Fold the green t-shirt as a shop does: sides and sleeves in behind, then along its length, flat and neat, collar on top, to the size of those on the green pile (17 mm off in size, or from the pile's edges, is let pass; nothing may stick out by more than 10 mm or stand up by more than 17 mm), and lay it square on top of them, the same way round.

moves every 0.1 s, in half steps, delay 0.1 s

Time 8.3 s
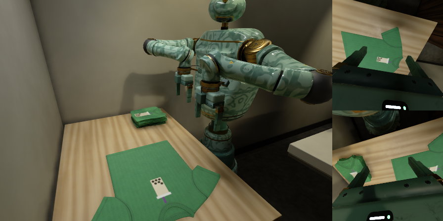C523 R522578474500600501539501408110e477517530 L538578400501600500539500408110e602532369

hold
R498500501500504500500 L500500500500504500500
R492504502500510500495 L498504499500510500495
R488506503500514500500 L496506499500514500500
R485508504500518500496 L496508499500518500496
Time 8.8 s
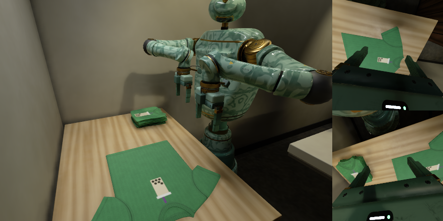C523 R521579474500600501534501406105e477518531 L537578400501600500535500406105e601533369

R485508504500520500500 L495508497500520500500
R483510505500522500496 L495510497500522500496
R482510503500524500500 L493510498500524500500
R480510503500526500495 L493510498500526500495
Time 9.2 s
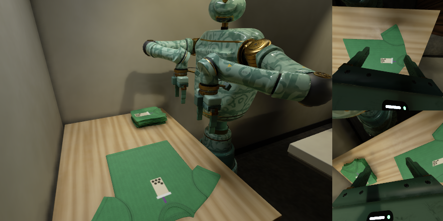C523 R518581475500600501520501402097e476519533 L536580399501600500520500402097e601534369

R478510504500526500500 L493512496498526501500
R477512506498528501495 L495512495498528501495
R477514506498530501500 L493512496501530502500
R477514506500530500495 L491512498501530502495
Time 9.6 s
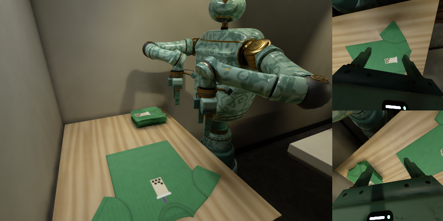C523 R513584475501600500498500400087e475523538 L534583398501600500498500400087e600537370

R474514505501532502500 L493514496500532500500
R472514505501532502495 L492514494500532500495
R472514505500534500500 L493516496500532500500
R473514507500534500495e497522521 L491516496498534501495
